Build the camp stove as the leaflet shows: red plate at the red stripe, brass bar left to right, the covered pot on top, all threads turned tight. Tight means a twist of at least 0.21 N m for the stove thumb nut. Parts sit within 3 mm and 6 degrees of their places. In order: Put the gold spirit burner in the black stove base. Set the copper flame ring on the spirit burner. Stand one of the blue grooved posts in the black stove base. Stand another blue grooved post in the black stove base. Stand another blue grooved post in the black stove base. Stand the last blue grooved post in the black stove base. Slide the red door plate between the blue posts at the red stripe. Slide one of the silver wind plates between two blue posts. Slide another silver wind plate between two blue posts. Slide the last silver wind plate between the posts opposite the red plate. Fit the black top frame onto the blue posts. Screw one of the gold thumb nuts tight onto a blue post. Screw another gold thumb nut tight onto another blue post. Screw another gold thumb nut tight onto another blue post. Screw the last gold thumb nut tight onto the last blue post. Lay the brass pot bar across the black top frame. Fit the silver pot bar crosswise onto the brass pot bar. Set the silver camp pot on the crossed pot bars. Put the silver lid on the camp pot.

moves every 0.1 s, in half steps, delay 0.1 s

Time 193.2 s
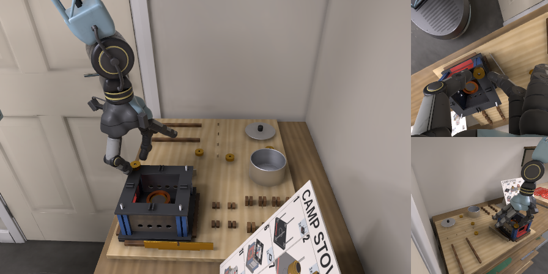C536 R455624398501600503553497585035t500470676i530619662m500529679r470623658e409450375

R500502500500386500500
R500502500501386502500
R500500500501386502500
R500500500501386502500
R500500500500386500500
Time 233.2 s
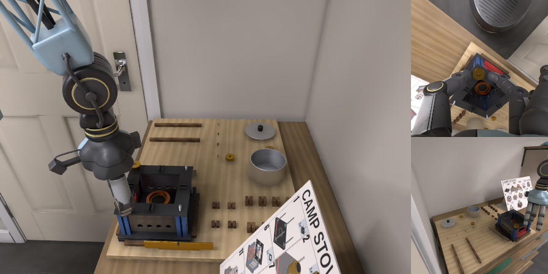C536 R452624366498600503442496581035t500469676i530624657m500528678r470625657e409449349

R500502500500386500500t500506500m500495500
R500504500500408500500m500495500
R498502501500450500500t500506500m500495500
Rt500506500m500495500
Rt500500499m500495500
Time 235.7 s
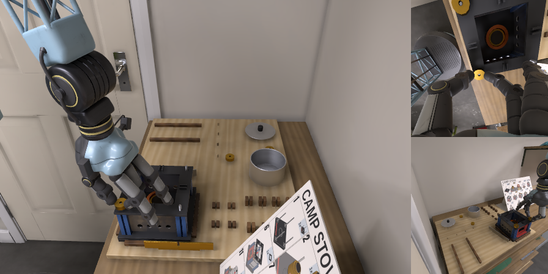C536 R452625366503600500591497458019t500477676i530599675m500520678r470595677e406449379

R501500502500610500500
R501500502500610500500
R501500502501610502500
R501500502501608502500t500509497m500487496
R501500502500606500500t500505498i500502498m500493498r500504498
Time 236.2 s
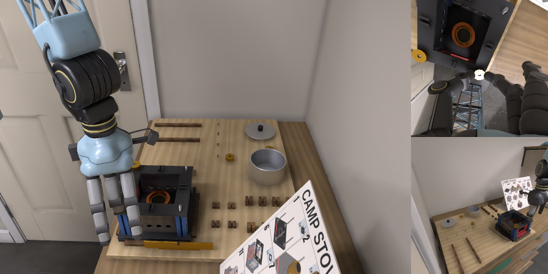C536 R452625366500600498515498401018t500478676i530599675m500520678r470594677e405453396

R501502502498606501500t500504499i500505497m500494498r500509495e499532574
R501502502498606501500i500508495r500512494
R501502502500604500500i500508495r500511494
R500502500500602500500t500503499i500506496r500507496e502534559
R500502500501602502500i500504497m500492497r500504497
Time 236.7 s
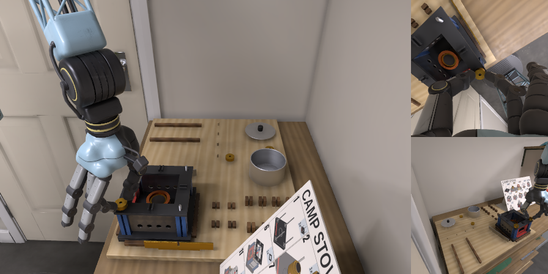C536 R452625366498600498429497430019t500479675i530607670m500521678r470607670e404460412

R500502500501582502500t500502500i500501500m500496499r500501499
R500502500500544500500t500501500i500498502m500500501r500498501
Rt500499500i500497502m500501500r500497502
R498500501m500501500
R498498501500480500500t500499500m500501500r500499501e498496494
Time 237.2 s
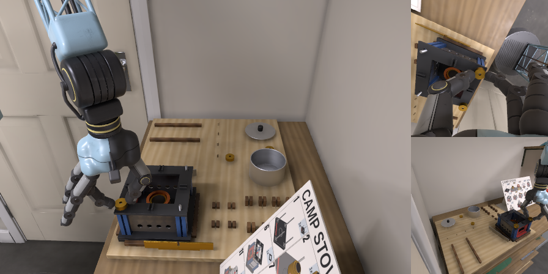C536 R452625366497600499405497470021t500478676i530607670m500522678r470607670e404465421

R500498500500442500500t500498500m500501500
R499500498500412500500t500495500m500505500
R499500498500398500500t500493500i500509494m500506500r500509494
R499500498500396500500i500513491m500504500r500513491e499470446
R500500500500396500500i500514490r500514490
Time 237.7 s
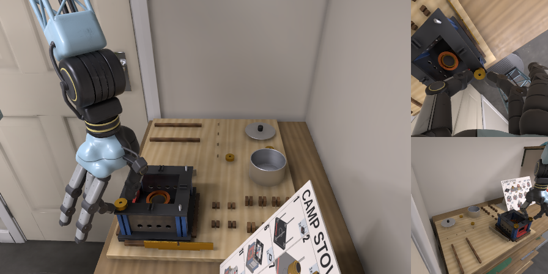C536 R452624366498600498440497420031t500473676i530611667m500527678r470611667e404460413

R500500500500396500500t500498500i500510493r500509493
R502498499499396498500i500506495r500505495
R499500498499396498500
R500500500500396500500r500503497
R500500500500394500500i500502498
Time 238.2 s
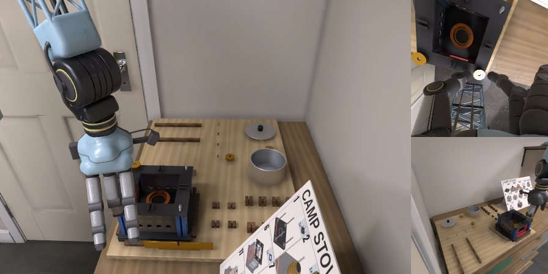C536 R452625366501600497529497404035t500470676i530623659m500528678r470620661e404453398

R499500498500392500500r500505496
R499500498500390500500r500505496
R500500500500390500500r500503497e505488441
R500500500500390500500
R500500500500388500500r500502498
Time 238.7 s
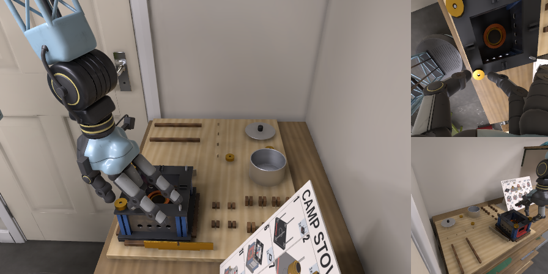C536 R452625366503600499596497471035t500470676i530623659m500528678r470623659e405449381

R500498500500386500500
R500498497500386500500
R499500498500386500500
R500500500500386500500
R500500500500386500500
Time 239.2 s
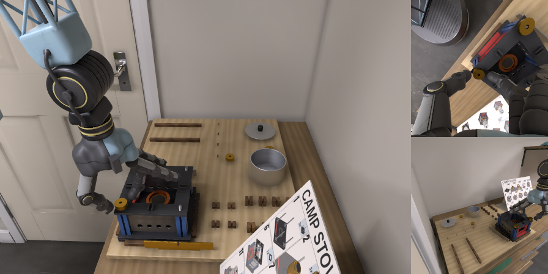C536 R452624366503600503575496567035t500470676i530623659m500528678r470623659e407448366

R500500500500386500500e508504451
R500502500501386502500
R500502500501386502500
R500500500500386500500
R500500500500386500500e504506462
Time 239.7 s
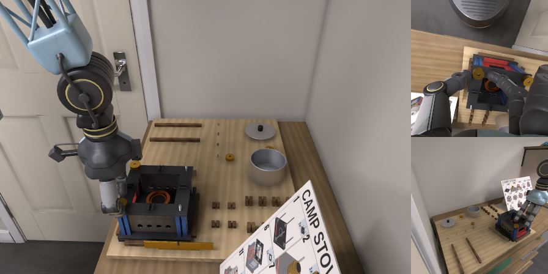C536 R452625366499600504481496598035t500470676i530623659m500528678r470623659e409449353

R498500501500386500500
R500502500502386499500t500503500i500502498m500497500r500502498
R499502498502386499500t500505500m500494500
R500504500500404500500
R500502503500446500500t500505500m500494500
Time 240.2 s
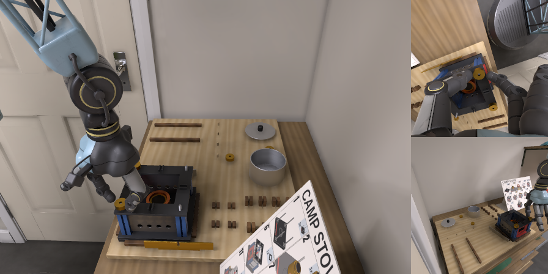C536 R452625366497600503410496544030t500472676i530622659m500526678r470622659e410451342

R500500503t500505500m500494500
R499500498500500500500t500499500m500498500
Rt500504499i500502498m500494498r500502498
R500500500500518500500t500508497i500499501m500488495r500498501
R500500500500560500500t500511496i500494504m500484493r500494505
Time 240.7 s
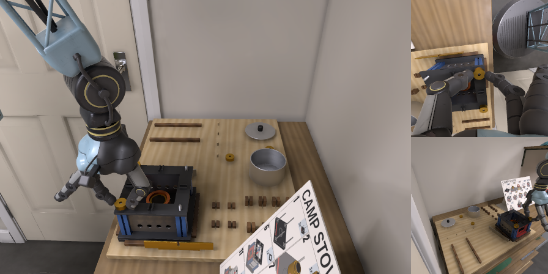C536 R452625366496600502403496522022t500475676i530621660m500521678r470621660e411452340

R500500500500598500500i500492506r500493506
R500500500500614500500t500511496i500492506m500484494r500494504
R500498500500616500500t500511497i500492505r500495503e494490548
R500498500501614502500i500492505r500495503
R500500500501614502500i500492505r500492505
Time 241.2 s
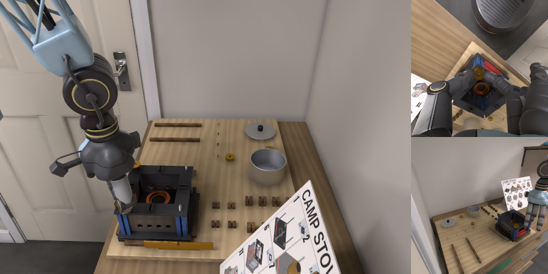C536 R452625366498600504455496589019t500476676i530609669m500519677r470610669e409450348

R500500500500614500500t500511496i500492505m500486495r500492505
R500500500500614500500i500492505
R498500501500614500500
R498500501501614502500i500497501r500497501
R500500503501614502500
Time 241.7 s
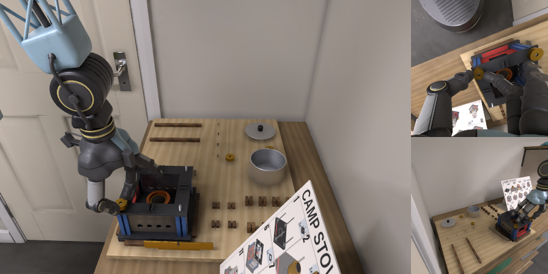C536 R453625366502600504553496585019t500476676i530599675m500519677r470602674e408448359

R500500503501616502500e493500563
R500500503498616501500i500497501r500496502
R500500503498616501500
R500500503500616500500
R501500502500614500500t500509497m500489496
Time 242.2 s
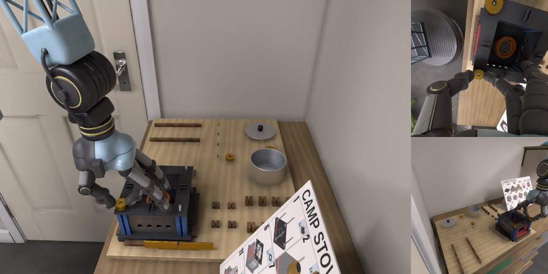C536 R452625366503600501600497508018t500476675i530596676m500518677r470597675e406448374

R501500502500612500500t500504499i500504498m500496499r500503498
R502502503500610500500t500504499i500509496r500508496
R501502502500608500500i500511494r500510494
R501502502501608502500i500509495m500495499r500509495
R501502502501606502500i500507496r500507496
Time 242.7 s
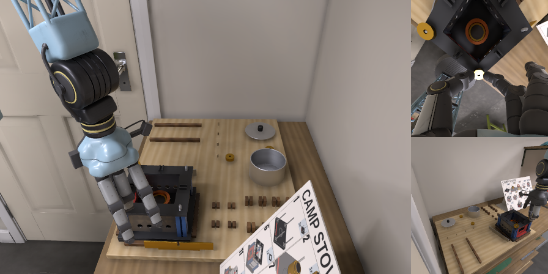C536 R452624366502600498561497421017t500477675i530603672m500518677r470603672e405451390

R500504500500604500500t500504499r500505497
R500504500498604501500i500503498m500494498
R500504503498604501500e500532573
R500504503501604502500
R498502501501604502500e502534566
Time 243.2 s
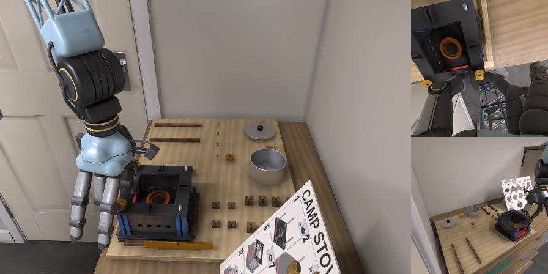C536 R453624366499600497462497407017t500479675i530611668m500519678r470610668e404457406

R500504500501602502500t500502500m500492498
R500504503500600500500
R500504503500588500500t500501500m500495499
R498504501501552502500t500499500m500498500
Rm500500499
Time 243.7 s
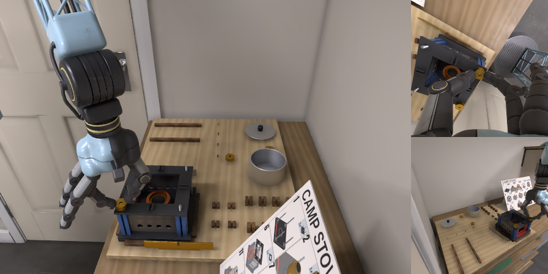C536 R452624366497600499405497467016t500480675i530611668m500519678r470611668e404465420

R500502503t500498500m500501500
R498500501500486500500t500498500
R498500501500450500500t500498500m500501500e498486481
R499502498500416500500t500496500m500503500
R500502497500400500500t500493501i500506496m500508500r500506496
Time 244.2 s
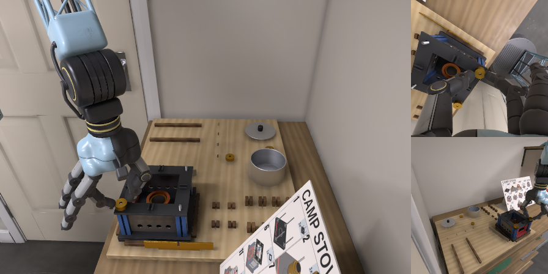C536 R452624366497600499413497450020t500478675i530611668m500522678r470611668e404464420

R500500500500396500500i500509493m500508500r500510493
R500500500499396498500t500495501i500510492m500505500r500510492
R500500500499396498500i500508494m500501500r500507494
R499500498500396500500i500505496r500505496
R500498500500396500500i500503498m500499500e501476442
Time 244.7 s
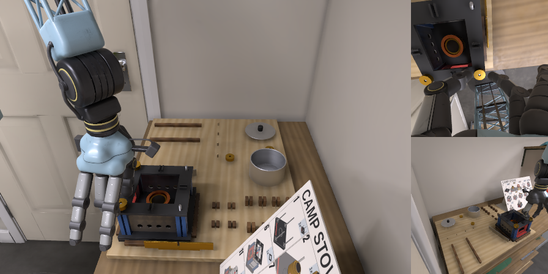C536 R452625366499600497479497402034t500471676i530622659m500529678r470621660e404456405

R500498500500396500500t500499500r500502498
R500500500500394500500
R499500498500392500500
R499500498500390500500i500501499
R499500498500390500500
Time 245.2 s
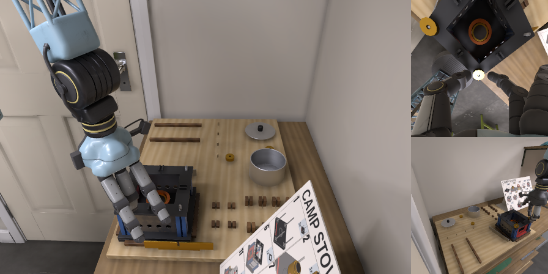C536 R453624366502600498574497433035t500470676i530623658m500528678r470625657e405451389

R500500500500390500500i500502498
R500500500500388500500
R500500500502386499500
R500500500502386499500
R500500497500386500500e506498448
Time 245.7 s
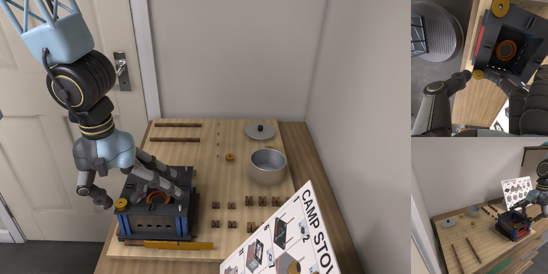C536 R453625367503600502596496527035t500470676i530623659m500528678r470625657e406448373

R500500500500386500500
R500500503500386500500
R499500498500386500500
R499500498500386500500
R500500500500386500500
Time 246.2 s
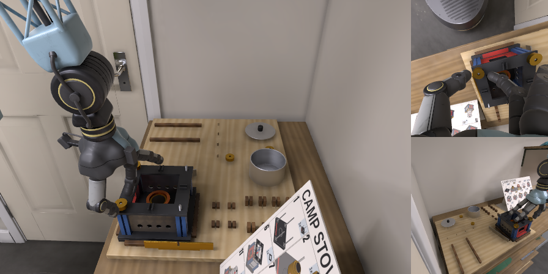C536 R453624366501600504536496593035t500470676i530623659m500528678r470625657e408448360

R500500500500386500500
R500500500500388500500e508506461
R500500500500388500500
R500502500500386500500t500502500i500502498m500498500
R500504500500386500500t500505500m500495500
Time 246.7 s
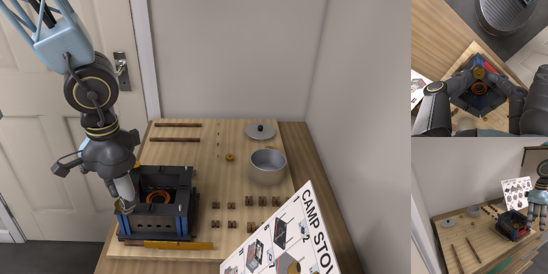C536 R453624366498600503431496573035t500470676i530623659m500528678r470625657e409449348

R500504500500396500500t500505500
R498502501500436500500t500505500m500495500
R498500501t500505500m500495500
Rt500505500m500495500
Rt500501500m500499500
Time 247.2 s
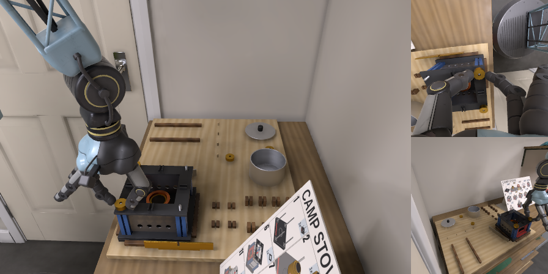C536 R452625366496600501402496521023t500475676i530622660m500522678r470625657e411451341

R500500500500512500500t500505498i500502498m500494497r500498502
R500500500500552500500t500509496i500498502m500488495r500493506
R500500500500594500500t500511496i500494505m500484494r500493506e493492538
R500500500500616500500i500492506r500492506
R500500500500618500500i500492506r500492506
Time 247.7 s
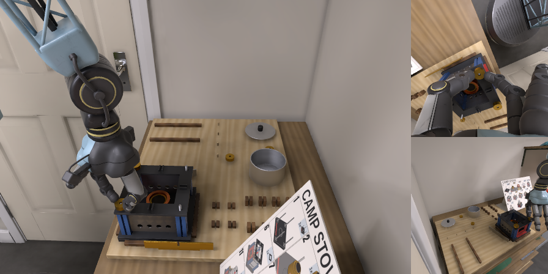C536 R453625366497600503421496562019t500477676i530617664m500520677r470619662e410450344

R500500500500618500500i500494504r500492506
R500500500501618502500t500507498m500492498r500492505
R500500500500620500500t500505499i500504497m500496499r500492505
R500500500500620500500i500508494r500496502e493496553
R501500502500618500500i500510493r500501500
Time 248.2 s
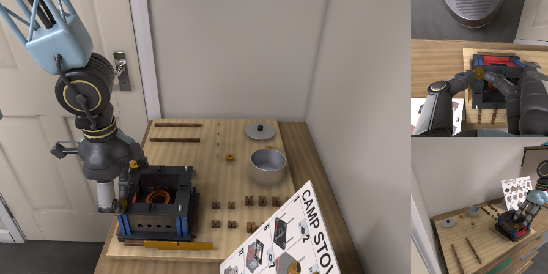C536 R453625366500600504516496599019t500477676i530606671m500519677r470607670e409449355

R501500502500618500500i500509493r500503498
R501500502500618500500t500506498i500508494r500503498
R500500503500618500500r500502498
R500500503501618502500r500502499
R501502502501618502500i500505496m500497499r500502499
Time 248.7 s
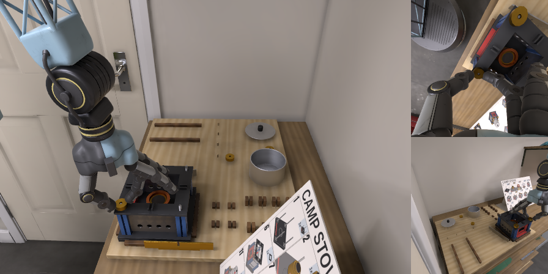C536 R452625366503600502594496534019t500476676i530612667m500518677r470610668e407448369

R501502502500616500500e496508571
R502502503500614500500
R502502503500612500500
R503502500500610500500
R503502500500608500500
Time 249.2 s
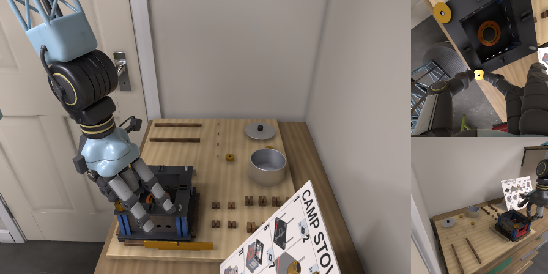C536 R452625366502600499578498437018t500477676i530613667m500518677r470611667e405450385

R503502500498606501500i500505496
R502502499498580501500t500502500i500502498m500499500
R500504500500538500500t500498500i500500501m500501500
R497502500500508500500
Rt500497500i500501499m500501500
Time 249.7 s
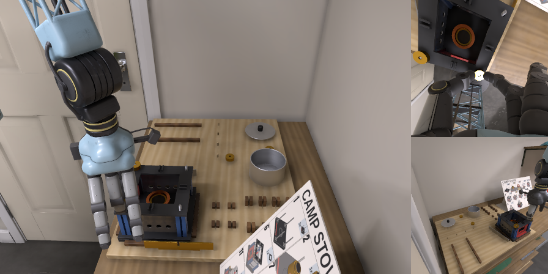C536 R453624366501600498523498403017t500478675i530611668m500519677r470611667e404453398

R498500501498470501500t500497500m500502500
R500500500500430500500t500497500m500503500
R500500497500402500500t500494500i500502499m500506500r500502499
R500500497500390500500i500506495m500508501r500507495e504484439
R500500500500388500500i500508493m500506501r500509493
